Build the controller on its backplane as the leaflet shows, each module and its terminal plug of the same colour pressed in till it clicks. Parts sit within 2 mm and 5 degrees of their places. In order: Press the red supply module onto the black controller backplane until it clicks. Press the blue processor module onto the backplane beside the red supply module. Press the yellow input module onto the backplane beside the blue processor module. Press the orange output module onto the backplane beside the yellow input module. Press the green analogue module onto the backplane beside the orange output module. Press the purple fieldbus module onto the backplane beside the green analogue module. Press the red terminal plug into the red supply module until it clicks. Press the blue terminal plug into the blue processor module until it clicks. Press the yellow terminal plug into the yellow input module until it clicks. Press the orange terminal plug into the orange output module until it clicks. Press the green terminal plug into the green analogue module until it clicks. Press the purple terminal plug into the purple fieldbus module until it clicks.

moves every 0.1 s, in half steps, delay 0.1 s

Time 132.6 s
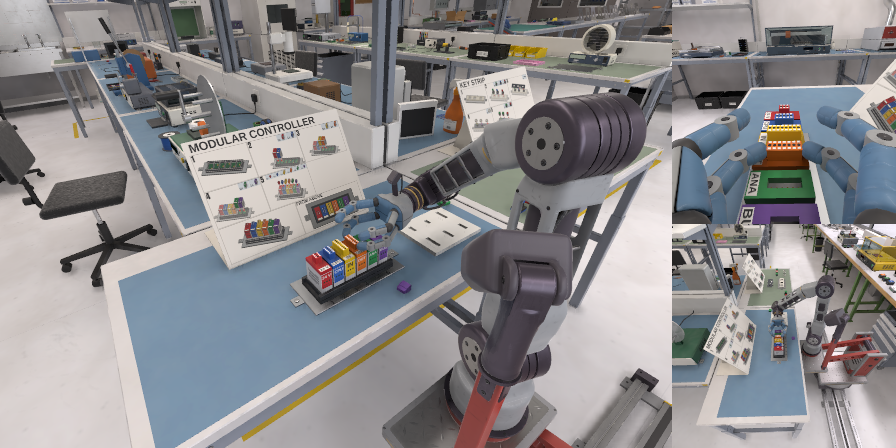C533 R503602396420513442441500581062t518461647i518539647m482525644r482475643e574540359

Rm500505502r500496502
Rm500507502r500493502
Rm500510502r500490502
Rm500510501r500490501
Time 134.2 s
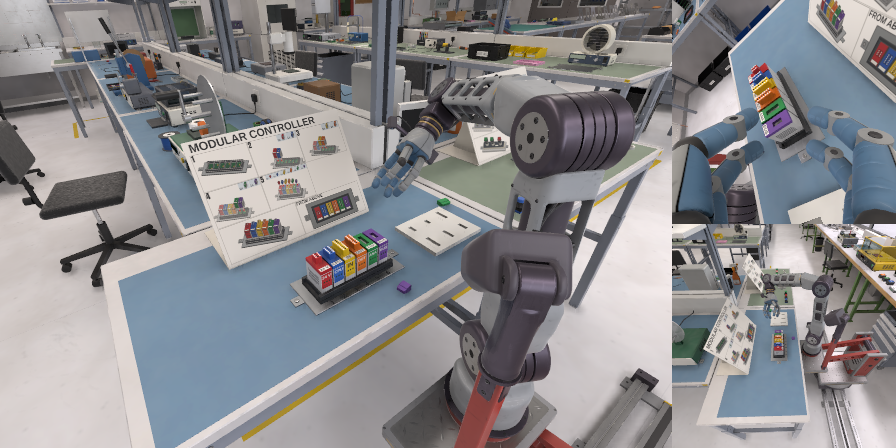C533 R527589428445568452492553585045t518469646i518530647m482530646r482470646e573540366

R585502602501550428500
R585514602507554434500
R585526599510556439500
R583540595513556445500
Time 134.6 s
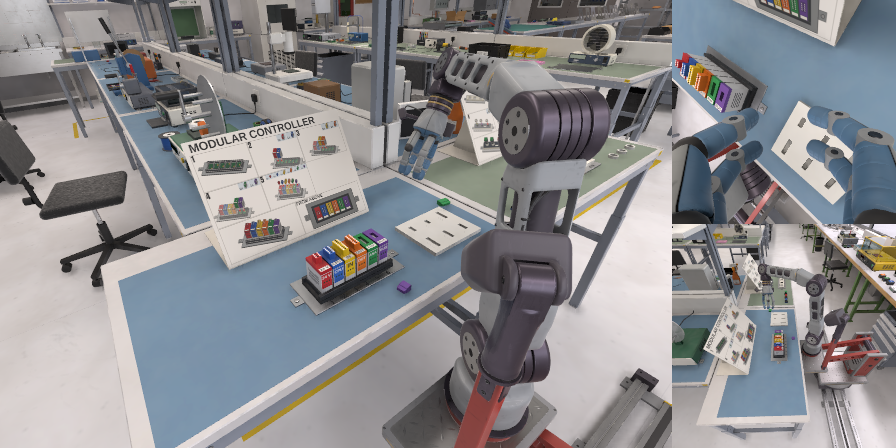C533 R547592452471592474553538576045t518469646i518530647m482531646r482470646e573541375

R579552590514554449500
R575564583517552455500
R568572574518546462500
R555568558518538470500
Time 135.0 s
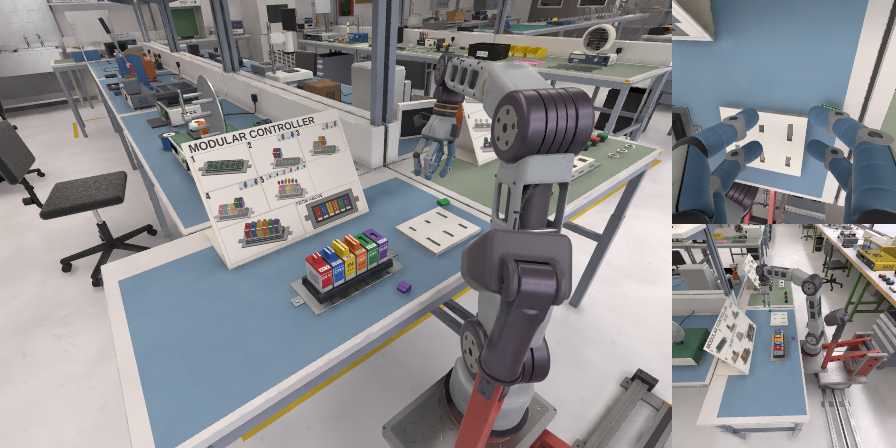C533 R561603468491599490581514557045t518469646i518530647m482531646r482470646e573543381

R542560545516528479500
R527544527511518486500
R513532513506510492500
R503516503
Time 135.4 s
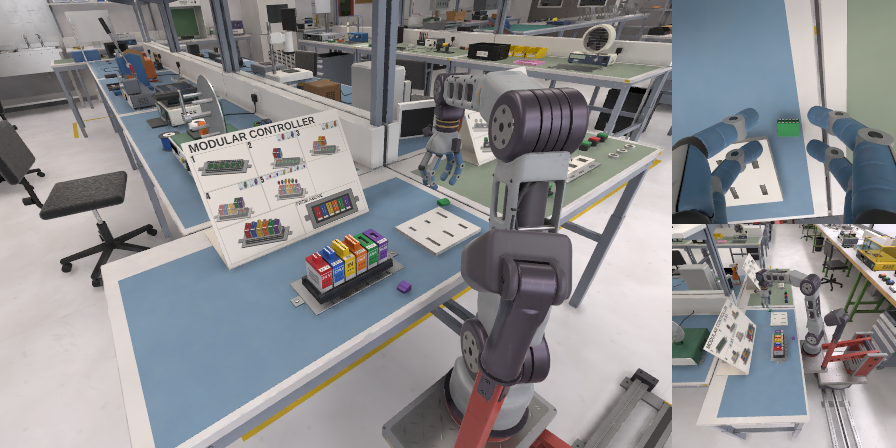C533 R567613475501600498590500544045t518469646i518530647m482531646r482470646e573543383

hold
hold
hold
R501508501
R503518500
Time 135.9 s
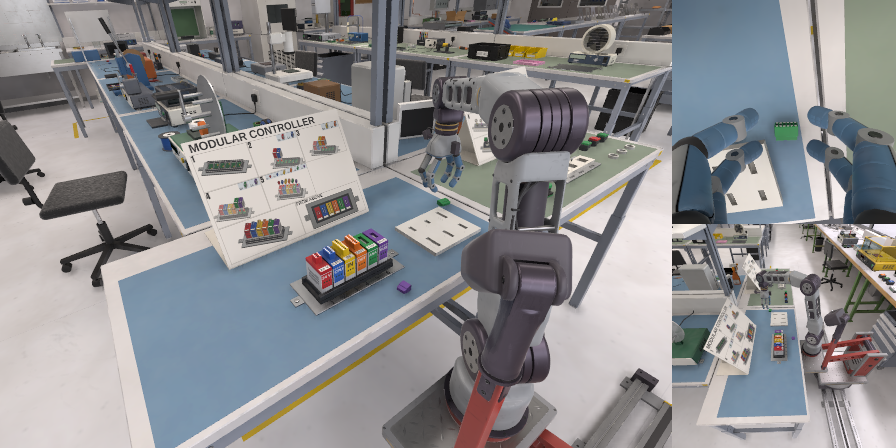C533 R567614475501600499590500544045t518469646i518530647m482531646r482470646e573543383

R503530500501500501500
R503538500
R501538501
R500534500
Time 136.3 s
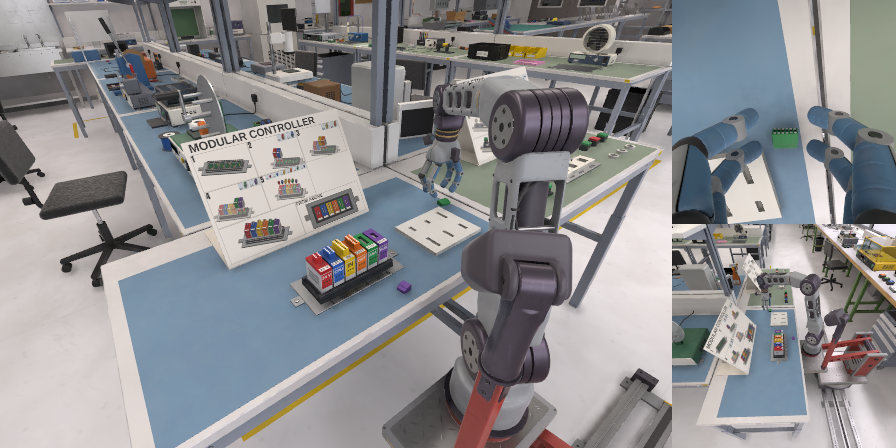C533 R568621475500600499590500544045t518469646i518530647m482531646r482470646e573543384

R500524500
R500516500
hold
hold
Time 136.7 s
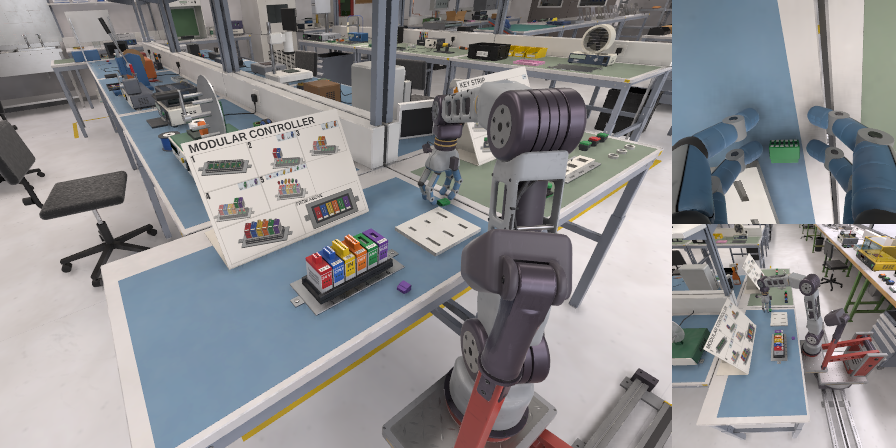C533 R568625475500600499590500544045t518469646i518530647m482531646r482470646e573543384

hold
Rt500503500i500496499m500497500r500503500
R499500501t500504500i500495499m500496500r500505500
Rt500504500i500495500
R500500500t500504500i500496500m500496500r500504500
R501500499t500504500i500496500m500496500r500504500
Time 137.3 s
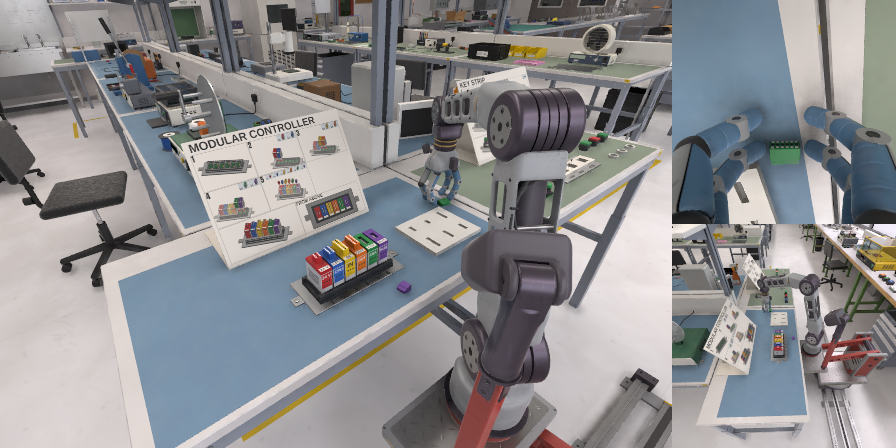C533 R568625475500600499590500544037t518473646i518526646m482527646r482474646e573543384

Rt500504500i500496500m500496500r500504500
Rt500504500i500496500m500496500r500504500
Rt500504500i500496500m500496500r500504500
Rt500504500i500496500m500501500r500499500
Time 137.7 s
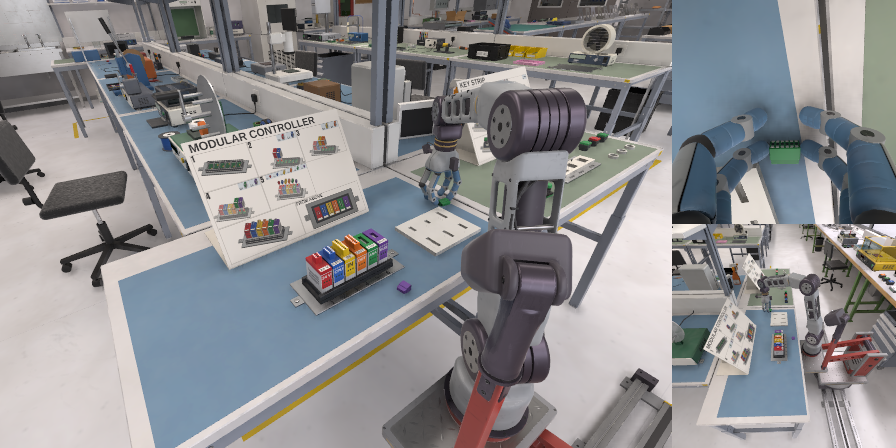C533 R568625475500600499590500544027t518478646i518521646m482523646r482477647e573543384

Rt500504500i500496500m500501500r500499500
Rt500504500i500496500
Rt500504500i500496500
Rt500504500i500496500
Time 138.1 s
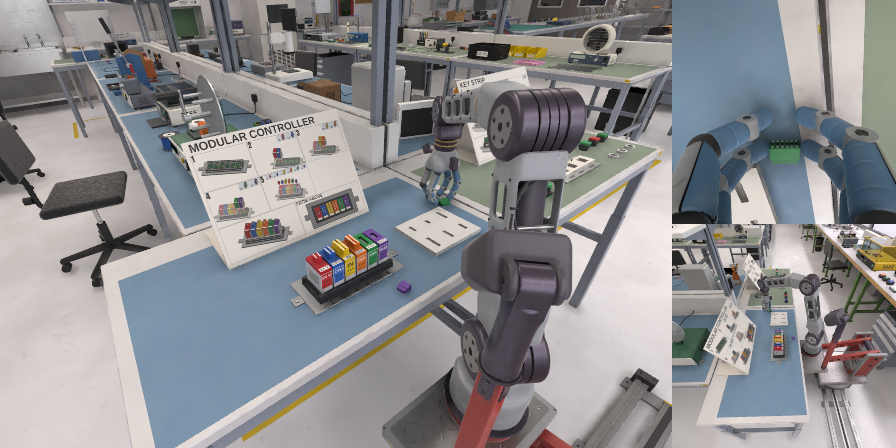C533 R568625475500600499590500544018t518483646i518517646m482524646r482476647e573543384

Rt500504500i500496500
Rt500504500i500496500
Rt500496500i500503500m500493500r500506500
hold
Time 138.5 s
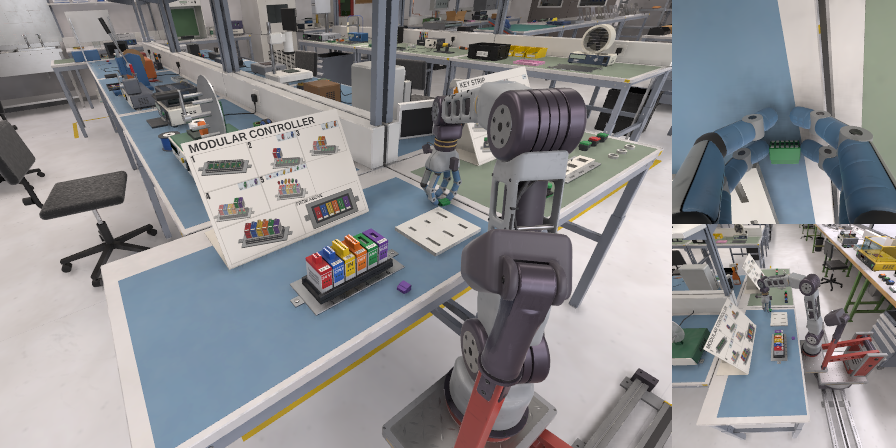C533 R568625475500600499590500544009t518488646i518513646m482524646r482477647e573543384

hold
Rm500493499r500506499
R500496500r500507499
R500486500m500492498r500508498
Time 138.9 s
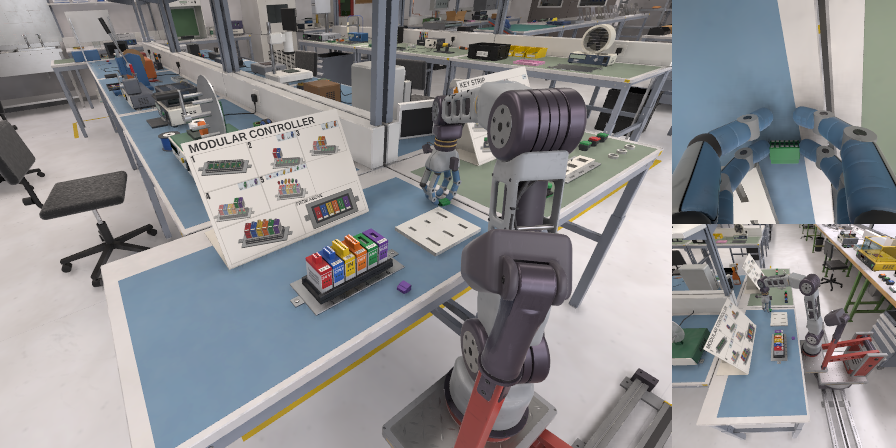C533 R568624475500600499590500544019t518482646i518517646m482522648r482478648e573543384

R500468500m500491498r500509498
R500446500m500490498
R497424494497496503500m500489498r500510497
R487402484494488508500r500511497
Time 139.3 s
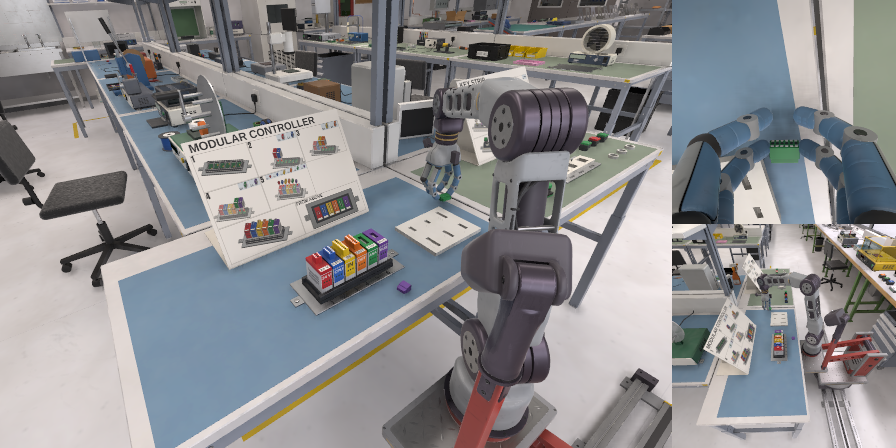C533 R568614475500600499589501545019t518482646i518517646m482522648r482478648e573543382

R473396465490476518500m500488497r500512497
R455406441484458533500r500513496
R438430421480444545500m500487496
R428456408482436555500m500486495r500514495
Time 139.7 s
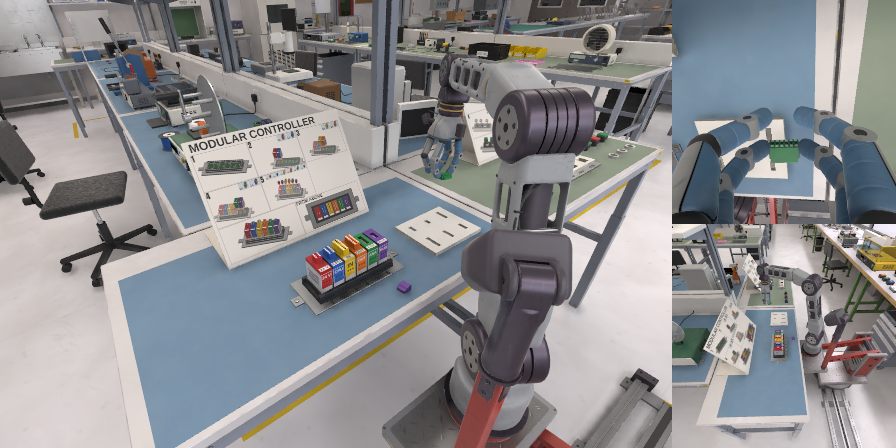C533 R561597465485598490576518562019t518482646i518517646m482522648r482478648e574542378

R424478401484434564500m500485495r500515495
R419494397490434572500r500516495
R418502395497438576500m500484494
R418504395501442581500r500517494
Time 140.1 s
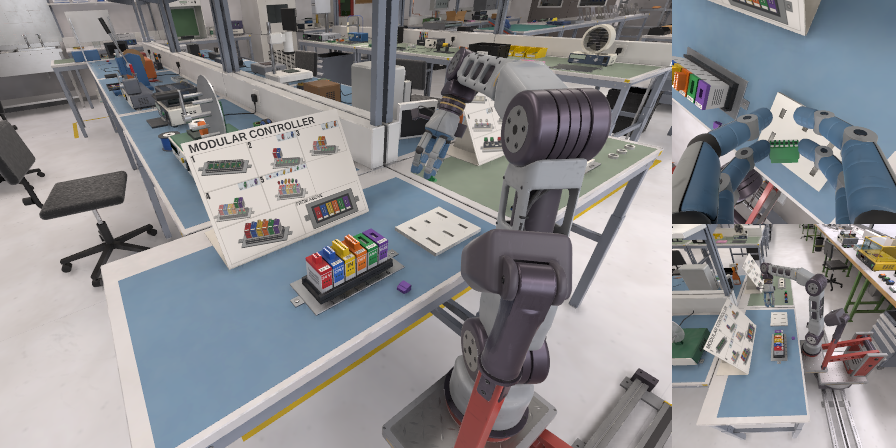C533 R544592444454583467526548584019t518482646i518517646m482521648r482478648e574541370

R418506395506448582500m500483493r500518494
R417508397511454585500m500482493
R418506395516462586500r500519493
R421508398517470588500m500481493r500520493
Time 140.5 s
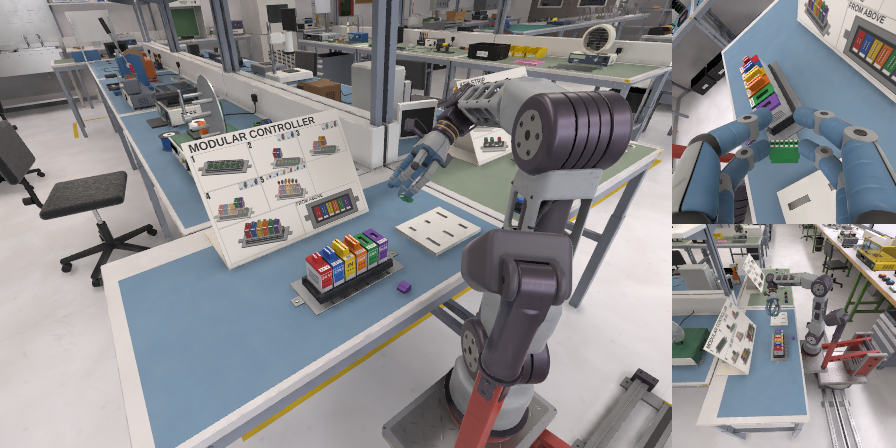C533 R527592422430551449467540586019t518482646i518517646m482521647r482478648e574540362

R429510410517478579500
R442518428514486565500m500480492r500521492
R459522448510492547500r500522492
R476522467506498528500m500479492
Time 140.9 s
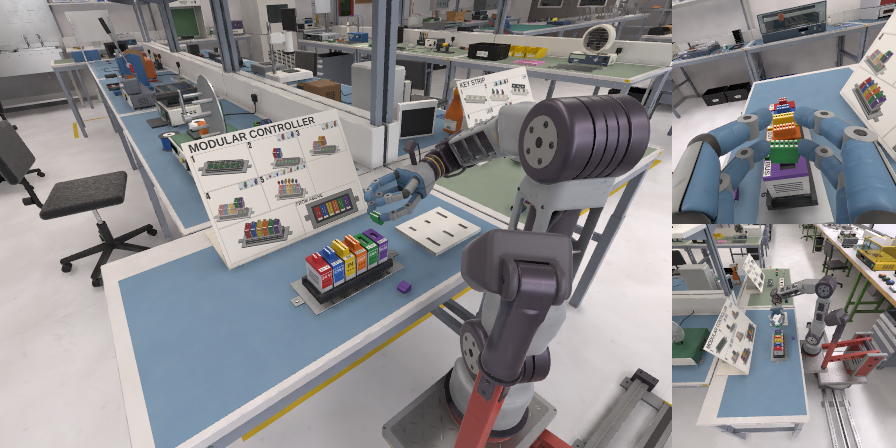C533 R514593405420518442442507581019t518482646i518517646m482521647r482479648e574540359

R489516483503500514500m500478492r500523491
R494508494503500506500m500478491r500524490
Rm500477491
Rr500525490
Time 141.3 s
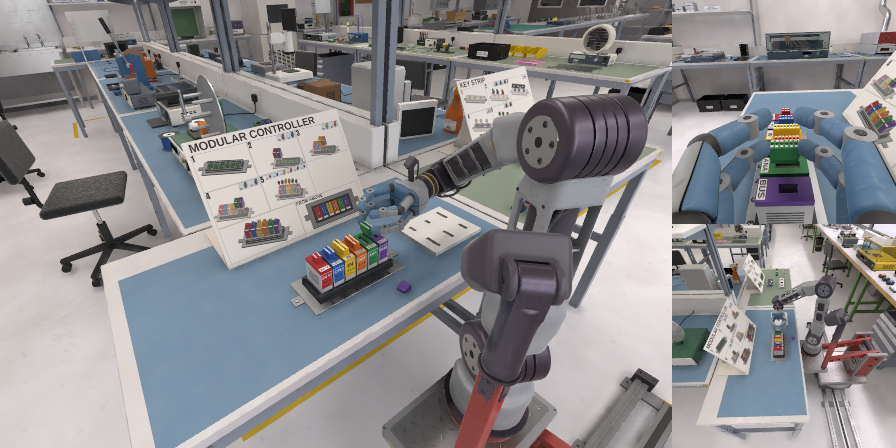C533 R511596402419511442442499581019t518482646i518517646m482521647r482479647e574540359

Rm500476490
R499504501497500500500r500526489
R496506501494498503500m500475490r500527489
R494508503
R496506501497500503500m500474489r500528488
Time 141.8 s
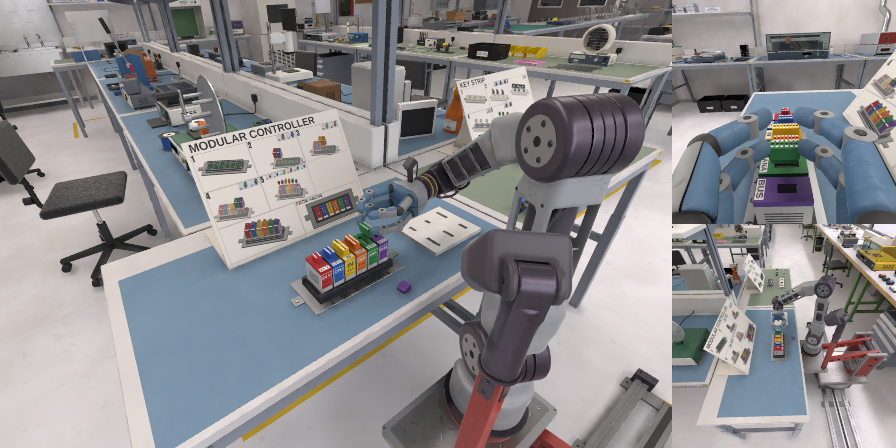C533 R511596402420509441441501581019t518482646i518517646m482521647r482479647e573540361

R497506500m500473489
R497506497r500529487
R497504497m500472488
R499504499r500530487
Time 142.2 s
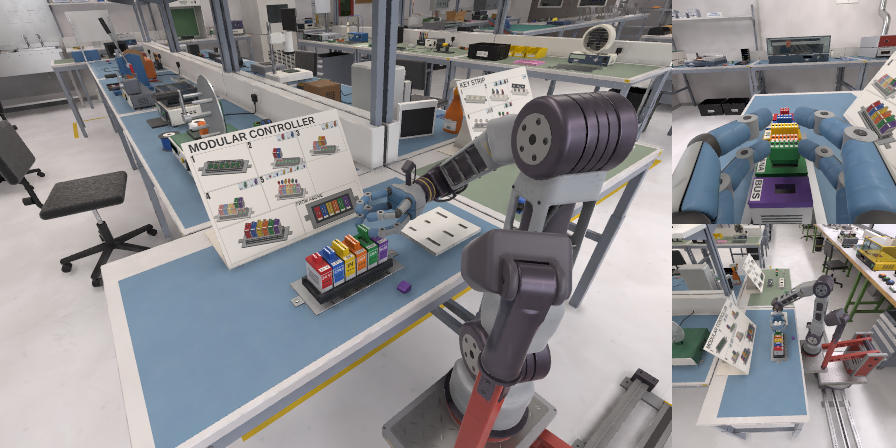C533 R510598401420508441441501581019t518482646i518517646m482521647r482479647e573540362

R497504500m500471488
R499504499r500531486
R499504499m500470487
Rr500532485
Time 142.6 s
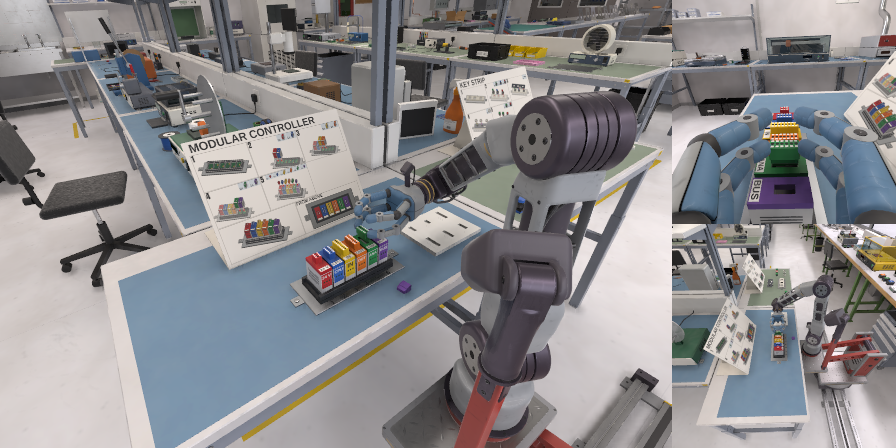C533 R510598401419508441441501581019t518482646i518517646m482521647r482479647e573540362

R499504499m500469486
Rr500533485
Rm500468485
R500502500r500534484
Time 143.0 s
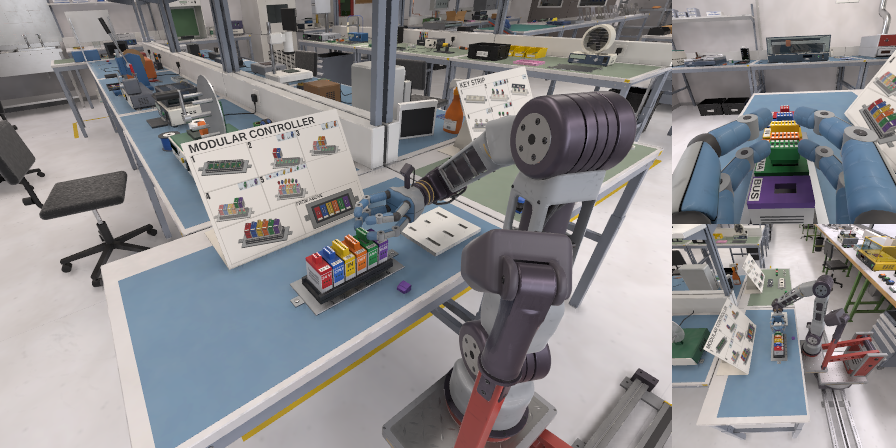C533 R509599401419508441441501581019t518482646i518517646m482521647r482479647e573540363

Rm500467485
R497504500r500535483
R499506499m500466484
R500510500r500536483
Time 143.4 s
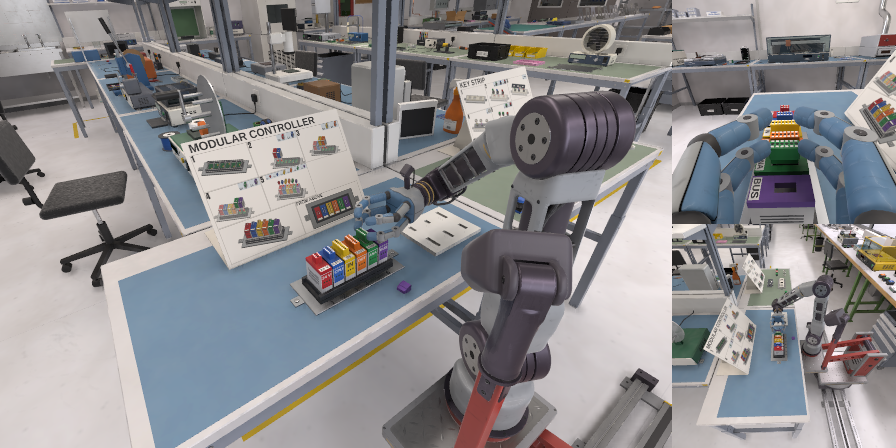C533 R509600401419508441441501581019t518482646i518517646m482521647r482479647e573540363

R500512500
R499512499m500465483r500536482
R499514499m500464483r500537482
R499516499
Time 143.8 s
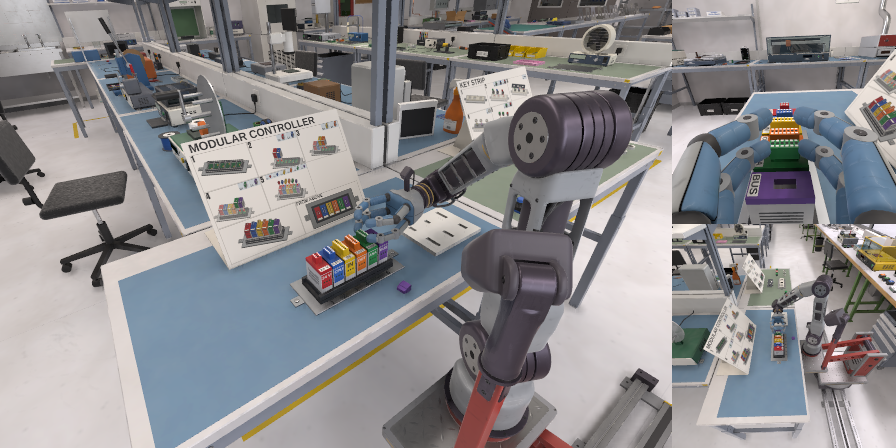C533 R509601401419508441441501581019t518482646i518517646m482521647r482479647e573540364

Rm500463482r500537481
R499510499
R499508499
R497506500
R497504500
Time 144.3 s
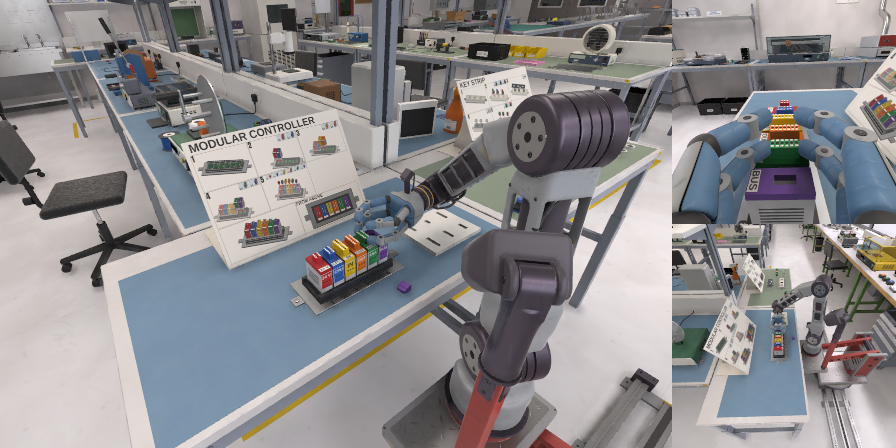C533 R510602401419508441441500581019t518482646i518517646m482521647r482479647e573540365

hold
Rm500463481
hold
Rr500538480
Rt500496500i500505500m500466482r500534481
R497504497t500493500i500508500m500470484r500530483
Rt500490500i500511500m500474485r500526485
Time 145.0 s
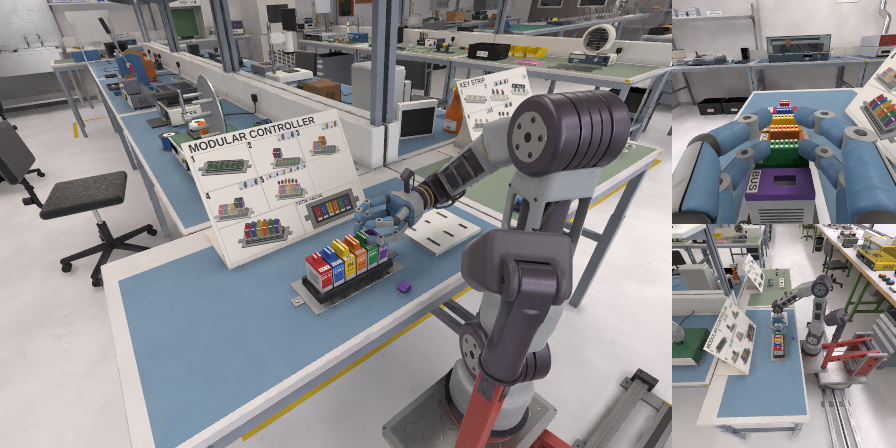C533 R509602401419508441441501581023t518480646i518519646m482521647r482479647e573540365

R496504499t500489500i500512500m500479488r500521488
R496502499t500489500i500512500m500484490r500516490
Rt500491500i500510500m500488493r500512493
Rm500491495r500510495
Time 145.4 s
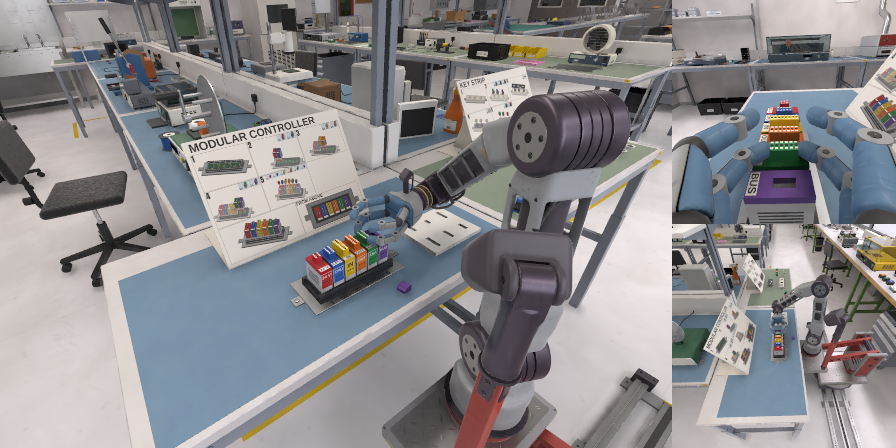C533 R509602401420508441441501581050t518467646i518532646m482521643r482479643e573540364

R500500500m500494497r500507497
Rm500496498r500504498
Rm500499500r500501500
R500498500m500502501r500499501
Rm500504502r500496502
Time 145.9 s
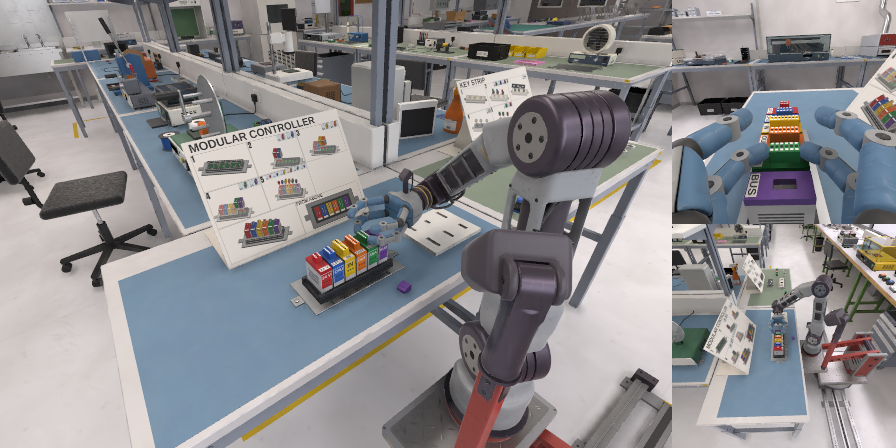C533 R509602401419508441441501581058t518463646i518537646m482523643r482477643e573540364

Rm500506502r500494502
Rm500509502r500491502
Rm500510502r500490502
Rm500509501r500491501
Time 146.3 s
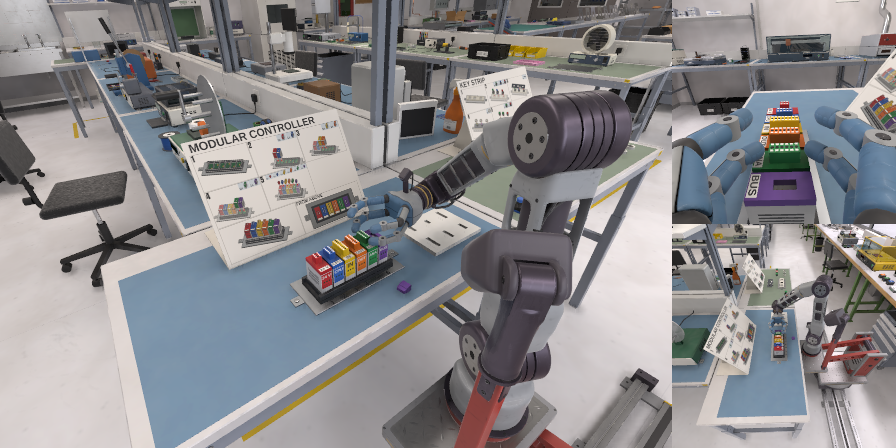C533 R509601401419508441441501581058t518463646i518537646m482531645r482469646e573540364

Rm500505501r500494501
R500496497503498500500r500498500
R500486494508494500500
R503474489520488503500
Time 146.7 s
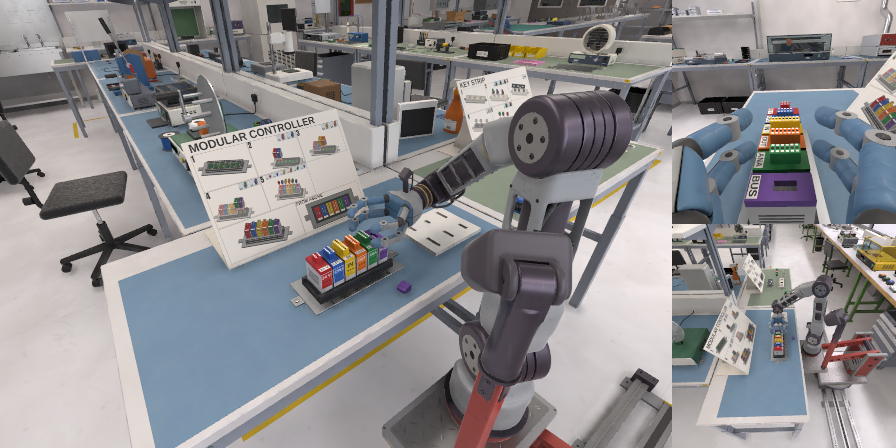C533 R509600400421510440440499580058t518463646i518537646m482536646r482464646e573540363

R504466482534480506500
R507464470550470510500
R511472463564458513500
R517484460572448518500
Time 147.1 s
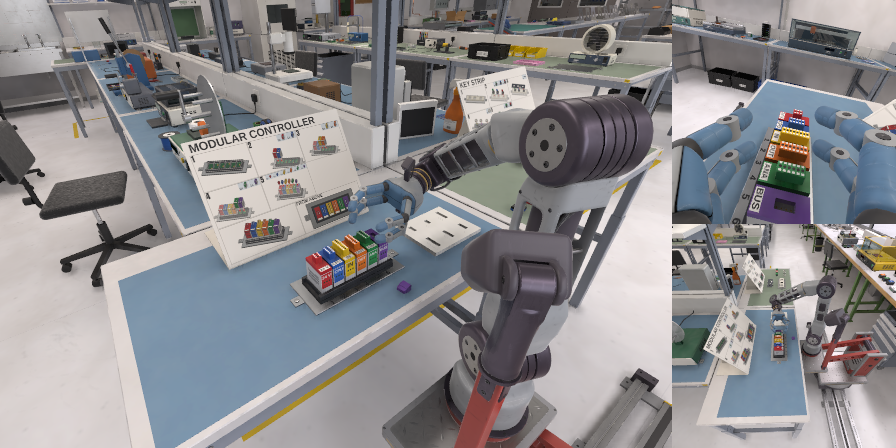C533 R511594394433526431426471561058t518463646i518537646m482536646r482464646e575540355

R518492462575440521500
R521494465572436524500
R524496470571434525500
R527496473566430527500
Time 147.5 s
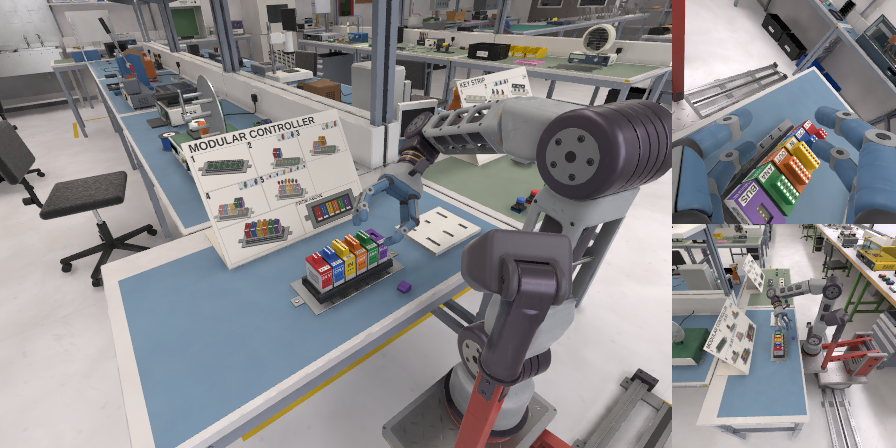C533 R517594387460558429422438493058t518463646i518537646m482536646r482464646e578541348

R527496479564426527500
R527496482561424527500
R527496487558422527500
R527496490555420524500
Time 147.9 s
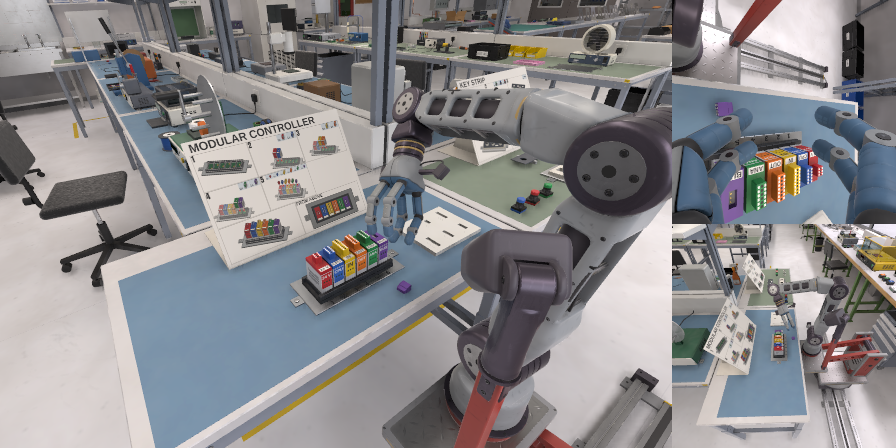C533 R523594384480578440451440437058t518463646i518537646m482536646r482464646e584542342

R525496494552418524500
R525500494551416523500
R523508497550414518500
R523524500547414516500
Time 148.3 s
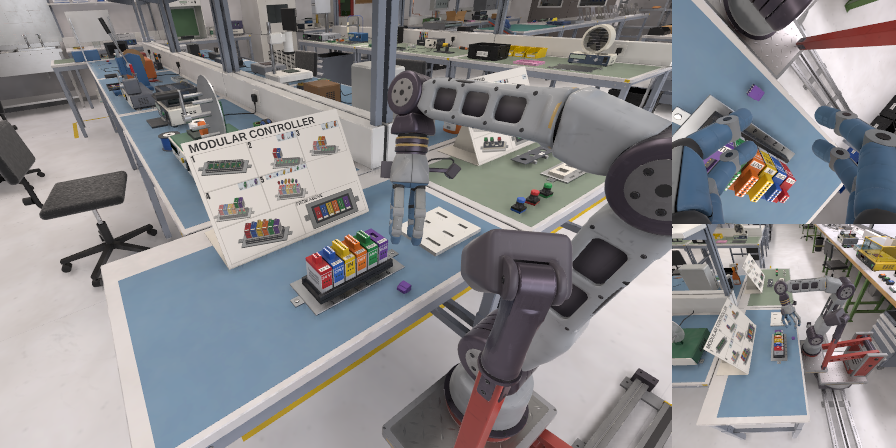C533 R529595384497595469515470406058t518463646i518537646m482536646r482464646e593544336

R520542503544414513500
R518560504541422510500i500499500
R514570503535434507500
R510566501524452504500
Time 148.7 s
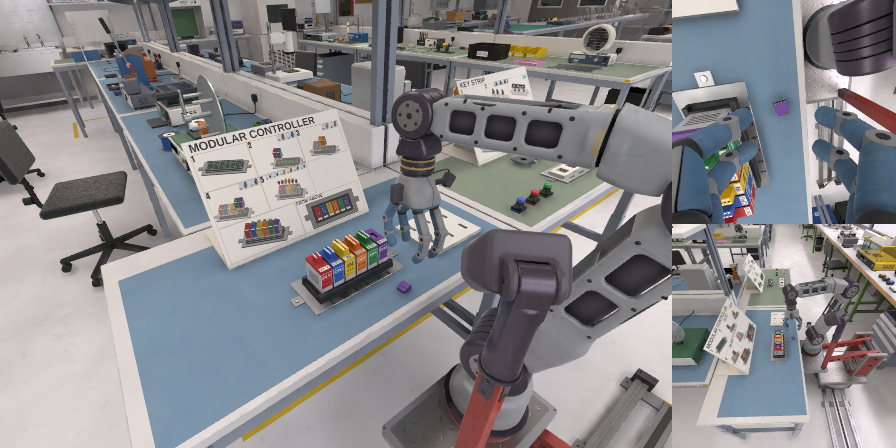C533 R532606386499600492559494420058t518463646i518537646m482536646r482464646e606548332

R504550501514472503500
R501528501507488501500
R503512500
hold
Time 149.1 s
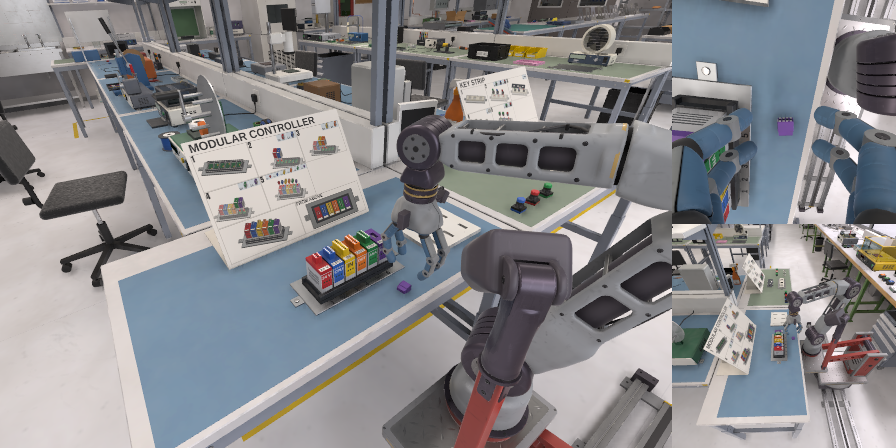C533 R533613386499600499570500428057t518463646i518536646m482536646r482464646e609549332

R500500500
hold
R500504500t500503500i500497500m500497500r500503500
R503512500t500506500i500493500m500493500r500506500
R504522501t500510500i500490500m500490500r500510500
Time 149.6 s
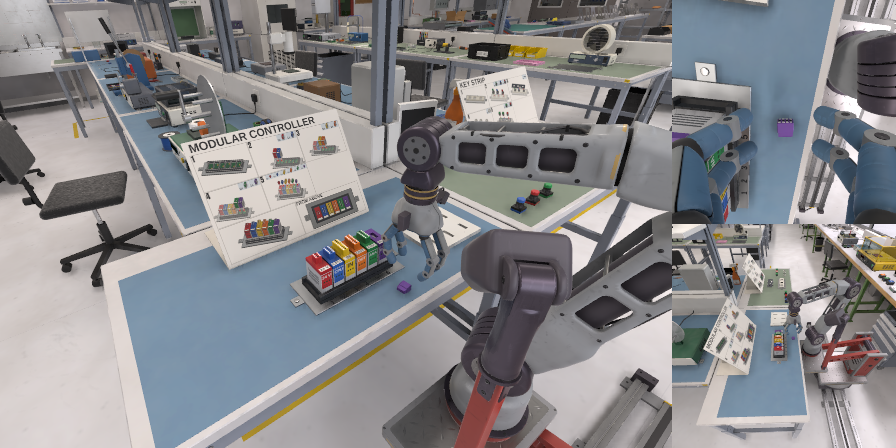C533 R533615386499600499569500428052t518466646i518534646m482534646r482466646e610550332

R506534503500502500500t500503500i500496500m500496500r500504500
R504540501t500514497i500480495m500480495r500520495
R503538500t500501500i500499500m500499500r500501500
R500530500t500502500i500498500m500498500r500502500
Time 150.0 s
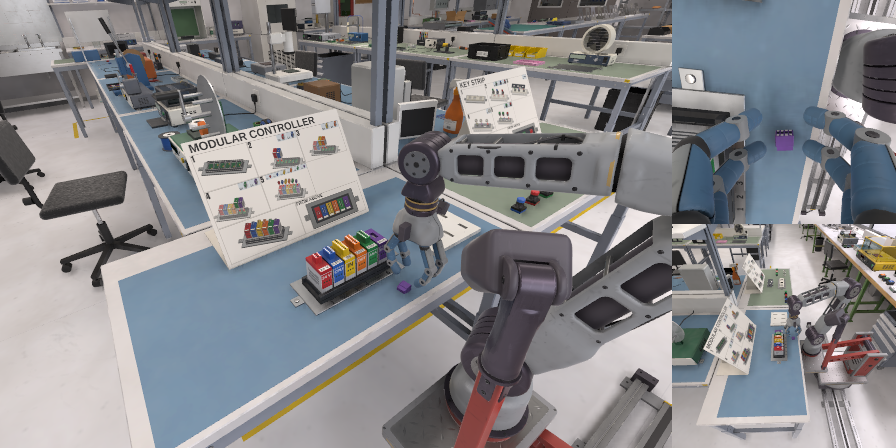C533 R534623386499600499569500427030t518476646i518521645m482522645r482478645e609550331

R500522500i500506502m500506502r500494502
R500512500t500500501m500502501r500498501
hold
hold
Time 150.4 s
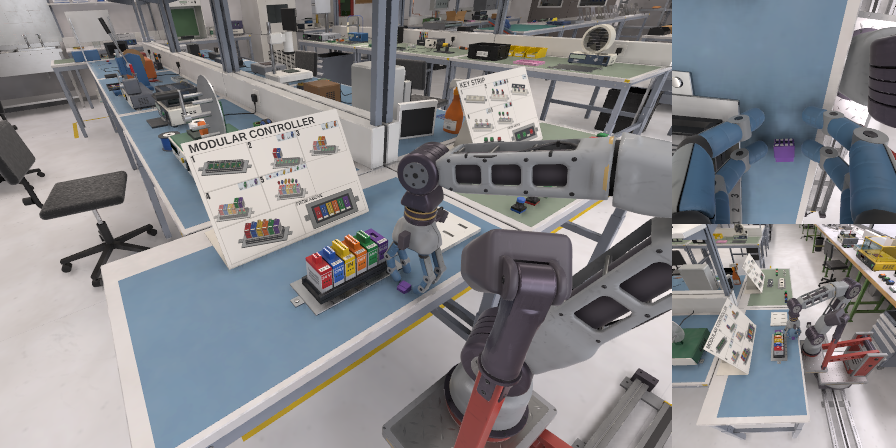C533 R534625386499600499569500427035t518475647i518525646m482525647r482475646e609549331

hold
R501500501t500502500i500499500m500499500
Rt500505500i500496500m500495500r500504500
Rt500506500
Rt500506500i500496500m500495500r500504500
R499500499t500506500i500496500m500495500r500504500
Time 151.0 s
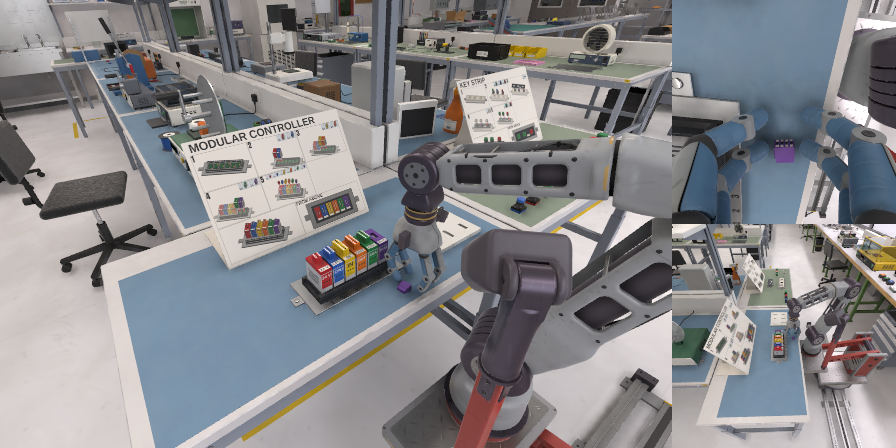C533 R534625386499600499569500427027t518480647i518522646m482522647r482478646e609549331

Rt500506500i500496500m500495500r500504500
Rt500506500i500496500m500495500r500504500
Rt500506500i500496500m500495500r500504500
Rt500505500i500496500m500499500r500499500
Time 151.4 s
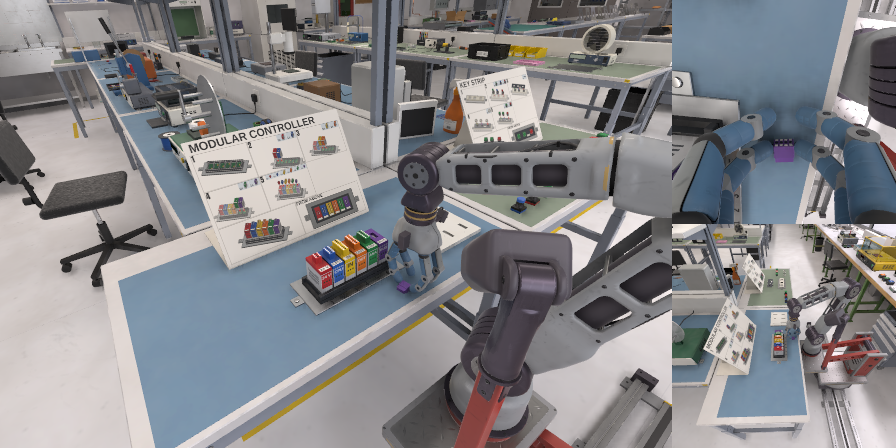C533 R534625386499600499569500427015t518487647i518518646m482517647r482481646e609549331

Rt500505500i500496500m500500499r500499500
Rt500506500i500496500m500500499
Ri500496500
Ri500496500
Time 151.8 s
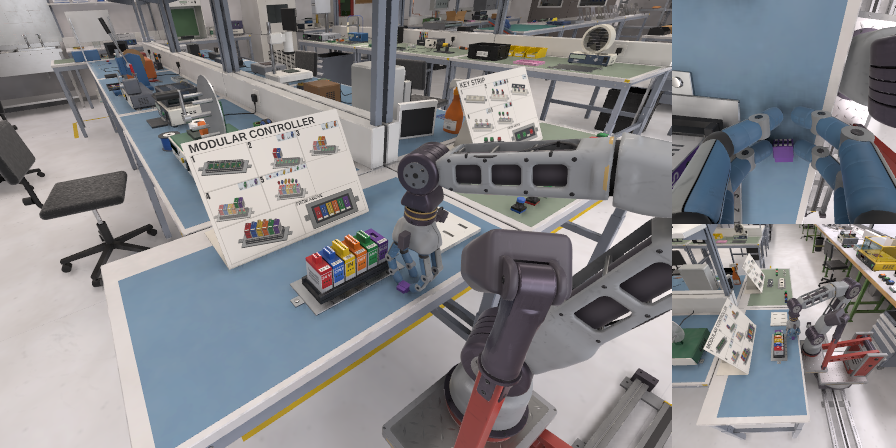C533 R534625386499600499569500427004t518494647i518514646m482517646r482480647e609549331

Ri500496500
Rt500494500i500499500m500494500r500509500
hold
Rm500493500r500509500
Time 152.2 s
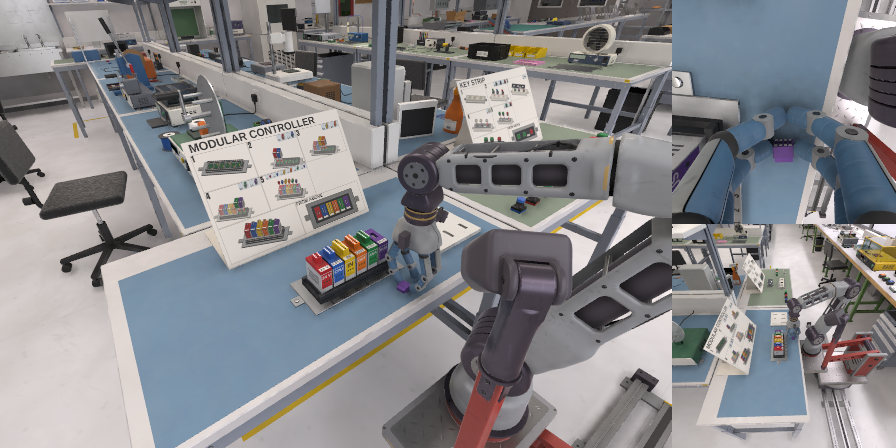C533 R534625386499600499569500427002t518493647i518510646m482517647r482482647e609549331

Rm500493499r500509499
Rm500491499r500511498
Rm500490498r500512497
R500500500m500489497r500513496
R500492500499502499500r500514495
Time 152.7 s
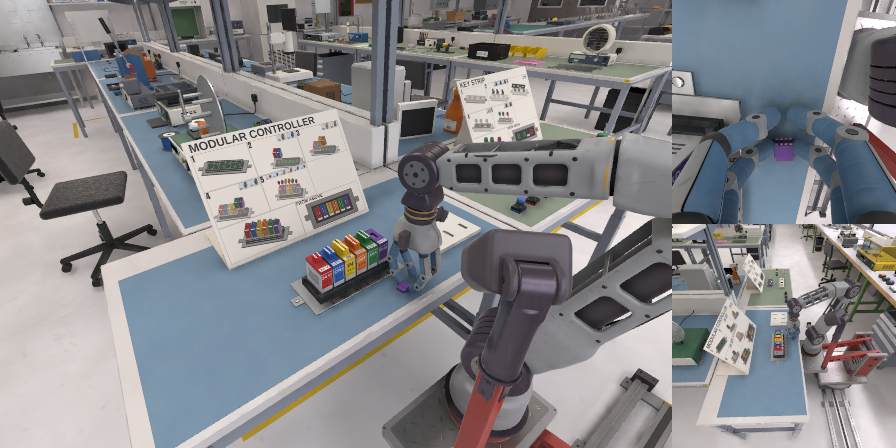C533 R534624386499600499569500427005t518489647i518511646m482516649r482483649e609549331

R500478500497508500500m500488496r500515495
R497452500490524499500m500486495r500516494
R494428500482542496500m500485494r500517493
R492408500472562494500m500484494r500518493
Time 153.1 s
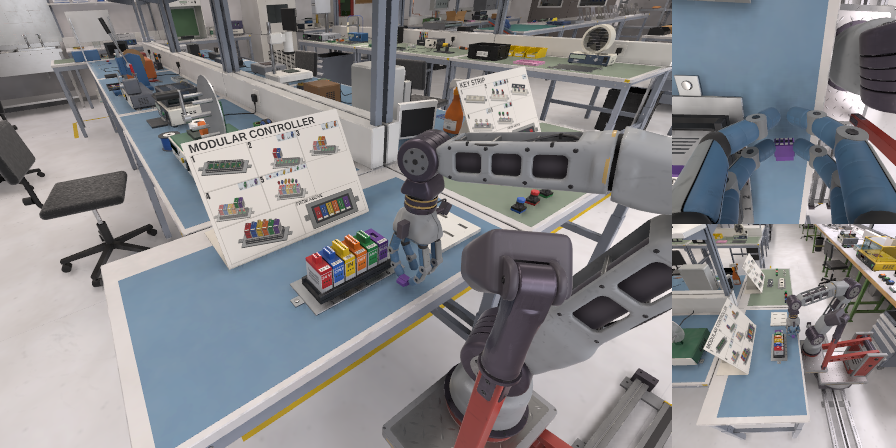C533 R533615386499600492556494417006t518489647i518511646m482516649r482483649e606548331

R490398501463578492500m500483493r500519492
R486404503458588489500r500519492
R483416506455590486500m500481492r500520492
R483436506452590483500m500480491r500521491
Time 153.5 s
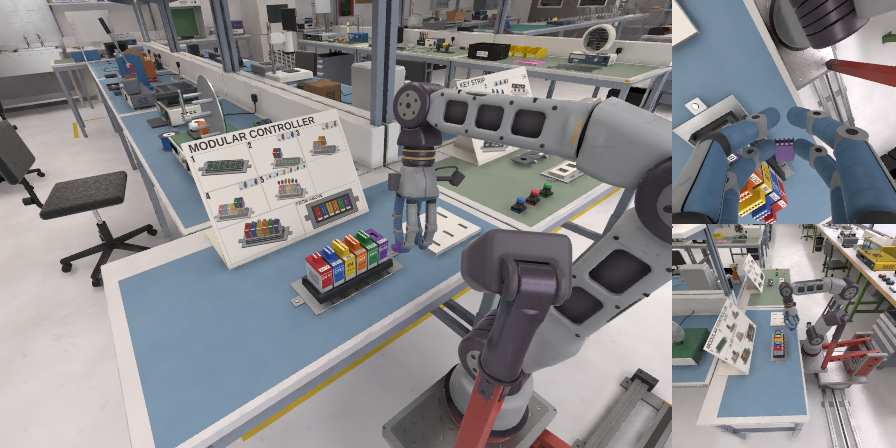C533 R531596385494594467500467406006t518489647i518511646m482517649r482484648e593544334

R480454508450588482500m500479491r500522491
R480476511448588479500m500479490r500523490
R479492516446586477500m500478490
R479502518443582477500m500477489r500524489
